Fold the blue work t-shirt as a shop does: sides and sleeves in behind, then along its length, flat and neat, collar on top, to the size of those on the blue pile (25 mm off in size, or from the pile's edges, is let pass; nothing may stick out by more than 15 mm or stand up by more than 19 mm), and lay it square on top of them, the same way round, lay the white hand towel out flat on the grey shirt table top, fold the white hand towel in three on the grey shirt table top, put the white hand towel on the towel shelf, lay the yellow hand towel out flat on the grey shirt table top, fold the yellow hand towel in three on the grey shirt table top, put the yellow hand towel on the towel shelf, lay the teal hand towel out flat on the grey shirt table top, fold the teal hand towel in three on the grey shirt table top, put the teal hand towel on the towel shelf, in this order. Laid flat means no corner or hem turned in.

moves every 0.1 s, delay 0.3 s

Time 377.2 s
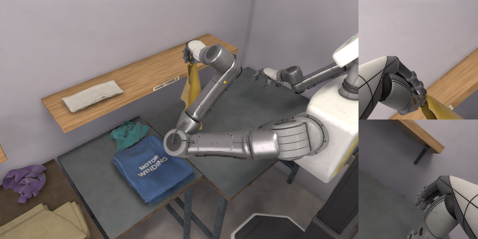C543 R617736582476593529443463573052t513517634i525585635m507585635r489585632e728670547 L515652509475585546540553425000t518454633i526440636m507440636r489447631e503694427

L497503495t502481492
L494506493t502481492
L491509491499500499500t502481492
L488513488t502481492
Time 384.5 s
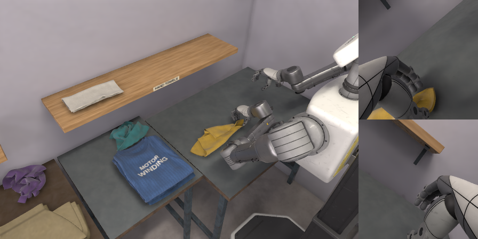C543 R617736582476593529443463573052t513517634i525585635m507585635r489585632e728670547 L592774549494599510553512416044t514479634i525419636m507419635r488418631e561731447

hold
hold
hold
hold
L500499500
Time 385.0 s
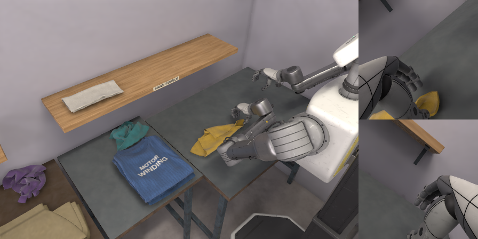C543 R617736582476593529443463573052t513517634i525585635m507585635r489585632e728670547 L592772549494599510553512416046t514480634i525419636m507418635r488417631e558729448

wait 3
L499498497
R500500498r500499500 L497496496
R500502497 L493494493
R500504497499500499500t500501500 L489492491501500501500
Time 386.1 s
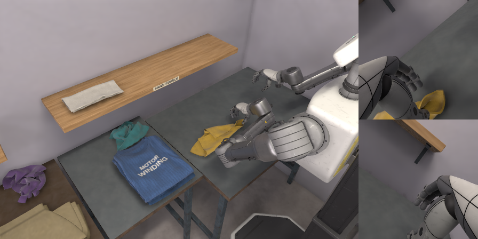C543 R617738581477593528443464574051t513518634i525584635m507584635r489584632e728671547 L588769546493599511553513416046t514480634i525419636m507418635r488417631e555730445

R495512492499500498500i500499500r500499500 L479492485501500501500
R494512491t500500499i500499500m500499500r500498500 L480494486
R493512489498499499500t500501500i500499500 L481496486501500500500
R492513488498499499500i500498500m500498500r500498500 L481499485t500501500i500499500
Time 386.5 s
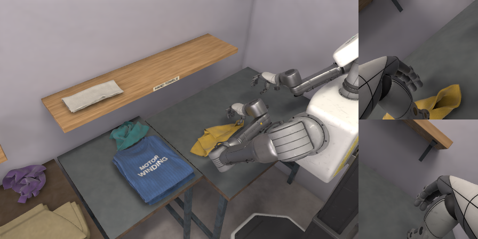C543 R616743579479594525441467574047t513519634i525583635m507583635r489583632e726675548 L580766540492599512552514416046t514480634i525419636m507418635r488417631e547730439

R492514487498499499500t500504500i500498500m500499500 L482500485501500501500e485499487
R492514486499499498500t500501500m500499500r500498500 L482500486500499501500e485498488
R490515485498499498500t500503500i500498500m500499500 L482500486
R487515483497499497500t500507499i500496499m500497499r500498500 L481500486
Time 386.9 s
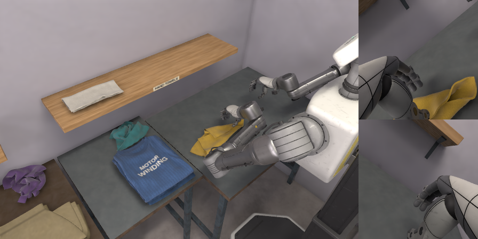C543 R613749574480595522440470574044t514521634i525580635m507581635r489581632e723680548 L572765535492599513552516416046t513481634i525418636m507418635r488417631e541731432

R483516480497499497500t500501500i500499500m500499500e478515505 L481500486
R478517477497499497500t500504499i500497500m500498500r500498500 L481500486501499500500m500499500
R476520475497499497500t500499500i500500501m500500501 L480502485
R477521473497499497500t500501500r500498500 L481504485e486498483
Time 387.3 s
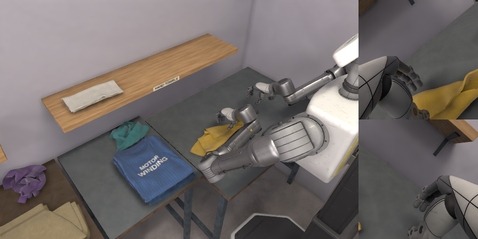C543 R607755568483597519438475574036t515526634i525577635m507579635r489579632e716686549 L565765530492599513553516417047t513481634i525418636m507418635r488417631e535730426

R479518475497499498500t500506499i500496499m500498499 L484504487
R482514479498499498500t500499501i500498500m500499500 L487504490500500501500
R487509484t500502500i500497500m500498500e482510500 L491502493
R492506489499499499500t499497500i500501500e487505501 L495501495
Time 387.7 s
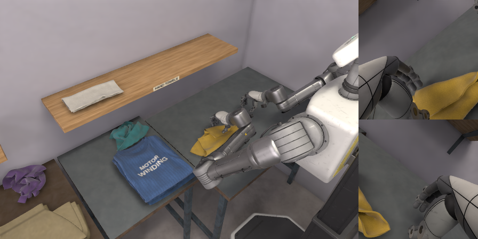C543 R598764558486598514436480575033t515528634i525576636m507578635r489577632e706696549 L557767525492599514554516417047t513481634i525418636m507417635r488417631e530730419

R496502495t500498500
Rm500499500 L499500498
hold
hold
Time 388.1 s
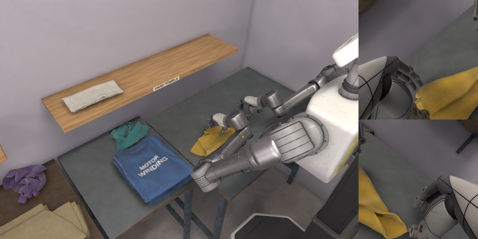C543 R594767553488598512435483574033t515527634i525575635m507576635r489577632e701699549 L554768523491599514553517417047t513481634i525418636m507417635r488417631e529730417

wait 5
R500500500 L500502498500500499500
R499501500t500501500i500499500m500499500r500499500 L499506498499500499500t500499500i500501500m500501500
R498502500t500504500i500498500 L497510499498500498500
R496504499t500501500i500499500m500499500r500498500 L497512500497500498500m500501500r500501500
R495506499t500502500i500499500m500499500 L497514500496500498500m500501500
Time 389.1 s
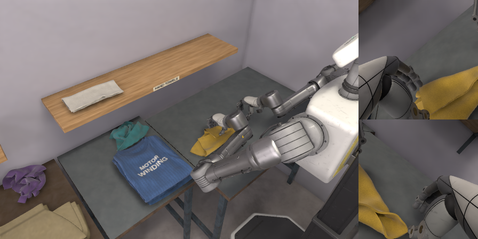C543 R594767553488598512435483574034t515526634i525575635m507576635r489577632e701699549 L554769522491599514554516417047t513481634i525418636m507417635r488417631e529730416

R495506499t500506498i500496499m500497499r500498500 L498514500496500497500t500499500i500501500m500501500
R495507500t499500500i500501500m500499500 L499514501497500497500m500501500r500501500
R495507499t500504500i500498500m500499500r500498500 L501514501497500497500t500499500i500501500m500501500e501499506
R496507498t499497501i500501501 L502512500497500498500
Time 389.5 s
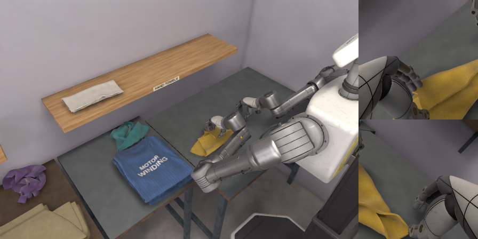C543 R592770554488598512435483574029t515528634i525573635m506574635r489574632e699701549 L553774523494599508554510416045t514480634i525419636m507419635r488418631e530730417

R497507498t499500500r500498500 L502508500498500499500t500498500i500502500m500501500r500501500
R498507498t500507498i500496499m500497499 L500504500t500496500r500504500
R499508498t500499500i500499500m500501500 L499501500t501487498i500507499m500503500r500506500
R500508499t500504499i500497499m500499500 L498499501t502479495i499512498m500506499r500506500
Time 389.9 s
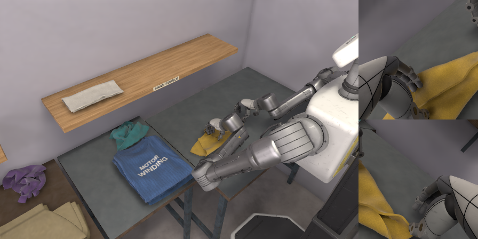C543 R591773554488598512435483574026t515530634i525572635m506573635r489572632e697704548 L553780523498600504554504416043t514479634i525420636m507420635r488419631e530730419

R500507499t500509498i499494499m500498500 L498499501t502478494i499514497m500508498r500505500
R500507499t501513497i499492498m500496499r500496500 L499499501501500500500t501485495i499511497m500507498r500505500
R501508498t499494502i500503501m500500501r499500500 L499500501t500491497i500507498m500506499r500505500
R501507498r500501500e497502499 L499500502501500501500t499494499i500506499m500504500r500504500
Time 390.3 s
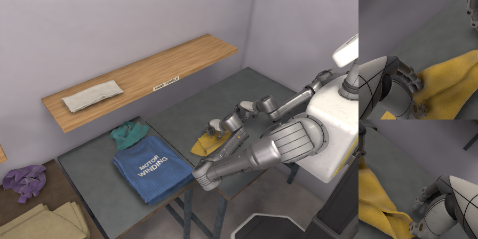C543 R590777554488598512435483574021t516534633i525569635m506572635r489571631e697706547 L553781524498600504554504416019t517462631i524429634m507425634r489426631e530730419

R500506498 L499500502501500501500t499494499i500506499m500504500r500503500
R500504499 L499500502501500501500t499493498i499507499m500504500r500503500
R500502499t500502500i500498500m500498500r500498500 L499500501t500491497i499509498m500504499r500504500
Rt500505499m500498499r500495500 L499499501502500501500t500491497
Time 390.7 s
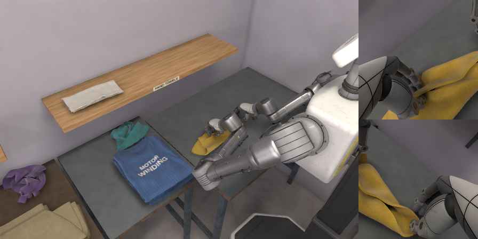C543 R590780553488598512435483574022t516532634i525570635m506571636r489571632e696707546 L553781525497600505554506416006t518455630i524434634m507431633r489431631e531730419

Rt501509498i500496499m500497499r500494500 L499499501t500490496i499509497m500504499r500503500
Rt500502500i500498500m500497500r500498500 L499498500503500502500t500489496
Rt499500500i500499500m500499500r500498500 L499497500505500503500t500489496i499509497
Rt500506498i500496499m500498499r500497500 L499498499506500504500t500489496i499510497m499504499r500501500
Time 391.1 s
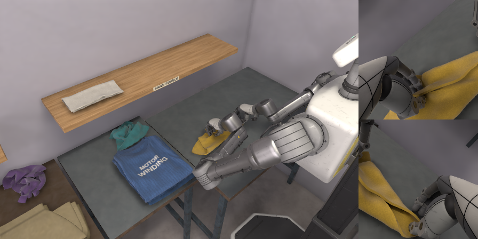C543 R590781553488598512435483574019t516534634i525569635m506569635r489568632e696708546 L552781526496600506554508416004t518455631i524435634m507434633r489436631e531730419

Rt500500501i500498500m500498500 L500498499506500504500t500489496
Rt500501501i500497500m500496500r500497500 L500497499507500504500t500489496r500501500
Rt500500502i500498501r500497500 L500497499508500505500t500488496i499511496m500504499r500501500
Rt501504500i500496500m500496500r500494500 L500498498510500506500t500488496r500501500e503504492
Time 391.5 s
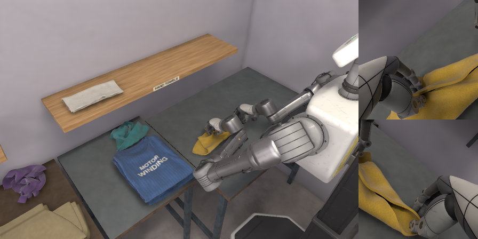C543 R590781553488598512435483574010t517539633i525565635m506566634r489564632e696708546 L552780526492599513554515417003t518455631i524435635m506435634r489437631e532732417

R500499498t501505500i500496500m500496500r500494500 L501498498510500507500t500488495r500501500
Rt501505500i500495500m500496501r500494500 L500498498507500505500t500488495i498512496m500505498r500501500
Rt501504500i500496500m500496500r500494500 Lt500488495
Rt501505500i500495500m500495500 L500500499t500488495r500501500
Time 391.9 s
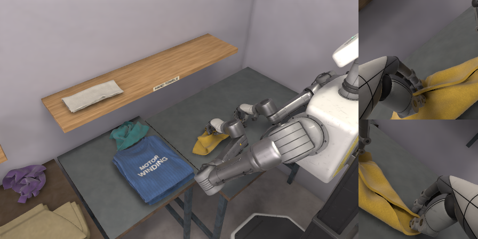C543 R590781553488598512435483574005t517540634i525562635m506562635r489558632e696707545 L551779527484596524552529420003t518454631i525435635m506435634r489438631e533734414

Rt501507500i500494500m500494500 Lt500488495
Ri500493499m500494500 Lt500488495m500505498
Rt501508497i499495498m500496498 L500498499t500487495
R500494499t502519494i497490496m499493496 L500494499t500487495
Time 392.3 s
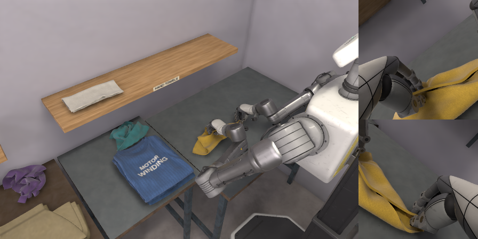C543 R590781553488598512435483574000t517542636i525558636m507558636r489552632e696708545 L551779527481594528551534421003t518454631i524435635m506436634r489440631e534734413

R500489500t504528490i496486495m499490495 L499489498t500487495
R499484502t504533488i497485494m499490495 L499484497t500487495i499513496m500506498
R498482503t504532488i497485494 L499482497t500487495r500501500
R499487502t504531488 L500486497t501487495
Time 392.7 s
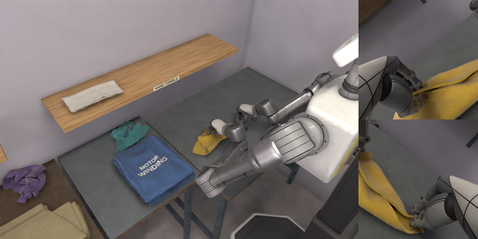C543 R590780553488598512435483574000t517541636i525554636m506556637r489551632e697707546 L551777527481594528551534421002t518454631i524435635m506436634r489440631e533734413

R500494500t504530488i493487495 Lt501486494i498513495r500501500
Rt504530488 Lt501486494m499506498r500501500
Rt504530488 Lt501486494
Rt504530488 Lt501486494
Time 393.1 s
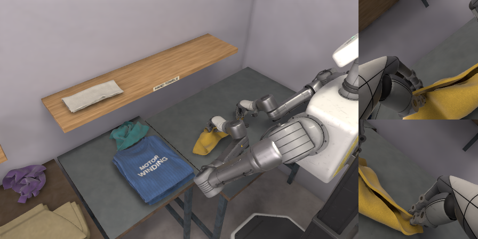C543 R590774554488598512435483574000t517544636i528554636m506556637r489551632e697704547 L551772526482594528551534421002t518455632i525436635m507436635r489441631e532733413

Rt504530488 Lt501485494
Rt504530488 L500500500501500500500t501485494
Rt504530488 L499501501502500501500t501485494i498513495m500506497
Rt504530488 L499502502503500502500t501485494e500500501
Rt504530488 L499503502505500503500t501485494e501501501
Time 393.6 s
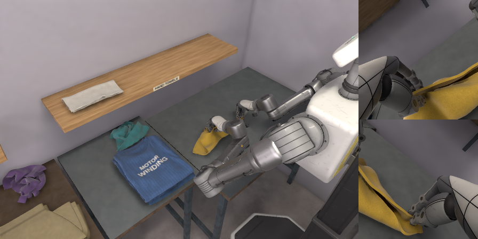C543 R590774554488598512435483574000t517544636i529553635m506556637r489551632e697704547 L551772526481594529551534421002t518454632i525436635m506437635r489441631e532733413

Rt504530488 L499504502505500503500t501485494
Rt504530488 L498505501504500503500t501485494
Rt504530488 L498503501503500502500t501487495m500506498
Rt504530488 L499501501502500501500t500494498i499508497m500504499r500498500
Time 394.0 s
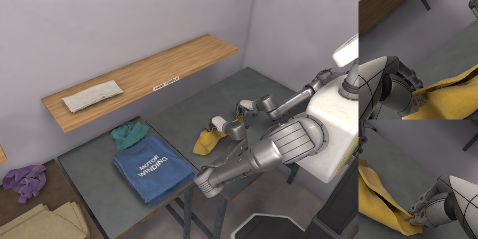C543 R590774554488598512435483574000t517544636i529553635m506556637r489551632e697704547 L550773528478592533550540423002t518454632i525436635m506437635r489441631e533734412

Rt504530488 Lt499505501i500501499m500499499r500494500
Rt504530488 L499498501t498511502i500497500m500496500r500491500
Rt504530488 L499498501t498510502i500498500m500498500r500495500
Rt504530488 L499498502t498510502i500495501m500495501r500494500
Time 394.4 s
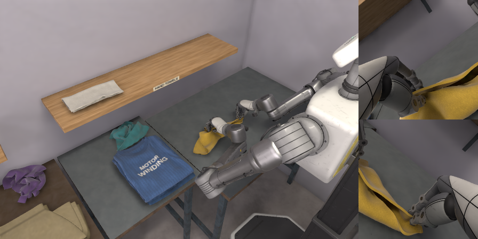C543 R590774554488598512435483574000t517544636i529553635m506556637r489551632e697704547 L550774529476590536549543424004t518456632i525436635m506436635r489439631e533734412

Rt504530488 L499498502t499504500i500497500m500498500r500497500
Rt504530488 L498498501t499504500i500495500m500495500r500495500
Rt504530488 L498498500t500503500i500496500m500496500r500496500
Rt504530488
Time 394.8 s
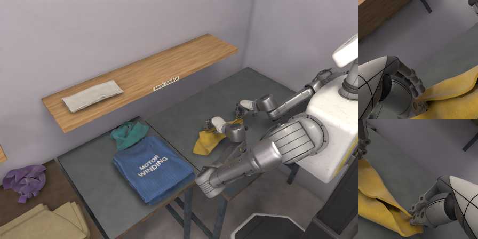C543 R590774554488598512435483574000t517544636i529553635m506556637r489551632e697704547 L549774530476590536549543424021t515468635i525432636m506431635r489431631e533734413

Rt504530488
Rt504530488
Rt504530488
Rt504530488 L500499499
Rt504530488
Rt504530488 L501499500501500500500
Rt504530488 L502499502502500501500
Rt504530488 L504499504502500501500
Rt504530488 L504498506502500501500
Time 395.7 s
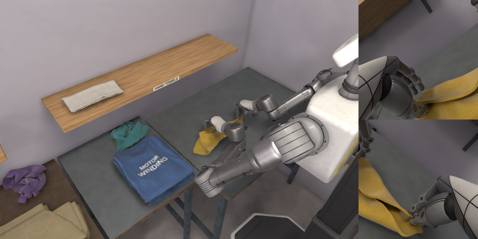C543 R590774554488598512435483574000t517544636i529553635m506556637r489551632e697704547 L549773530476590536549543424027t515471634i525428636m506428635r489427631e533734413

Rt504530488 L504497506502500501500t500499500i500501500m500501500r500501500
Rt504530488 L503496503502500501500
Rt504530488 L503496500502500501500t501496500i500503500m500503500r500502500
Rt504530488 L502497497t500495499i499503499m500501499r500505500
